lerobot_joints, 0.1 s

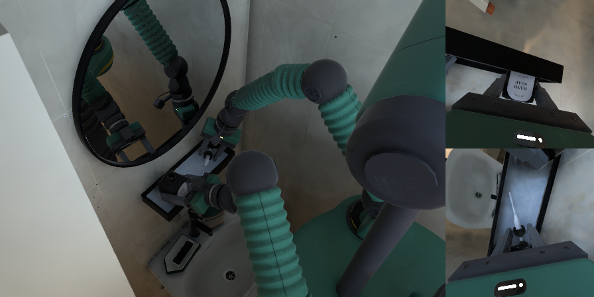R joints 1 37 -2 102 27 25 38, 586 -182 1208, 30 15 -94, 84 42 34, 38. L joints -32 46 10 118 -124 61 161, 574 -4 1233, 89 15 -43, -16 99 0, 65. Torso joints 941. Base. Camera 53 422 2218, 39 -50 -77, -78 -62 0
{"right_j1.pos": 1.2, "right_j2.pos": 37.2, "right_j3.pos": -2.4, "right_j4.pos": 102.2, "right_j5.pos": 27.0, "right_j6.pos": 25.4, "right_j7.pos": 37.5, "right_grip.pos": 35, "left_j1.pos": -31.8, "left_j2.pos": 46.2, "left_j3.pos": 10.0, "left_j4.pos": 118.3, "left_j5.pos": -124.1, "left_j6.pos": 60.7, "left_j7.pos": 161.2, "left_grip.pos": 59, "t1.pos": 941.0, "forward.pos": 0.0, "left.pos": 0.0, "turn_left.pos": 0.0}

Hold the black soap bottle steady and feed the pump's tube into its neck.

{"right_j1.pos": 1.4, "right_j2.pos": 37.3, "right_j3.pos": -2.3, "right_j4.pos": 102.1, "right_j5.pos": 27.0, "right_j6.pos": 25.3, "right_j7.pos": 37.4, "right_grip.pos": 0, "left_j1.pos": -31.8, "left_j2.pos": 46.3, "left_j3.pos": 9.9, "left_j4.pos": 118.0, "left_j5.pos": -124.1, "left_j6.pos": 60.5, "left_j7.pos": 161.0, "left_grip.pos": 50, "t1.pos": 940.9, "forward.pos": 0.2, "left.pos": 0.0, "turn_left.pos": 0.0}
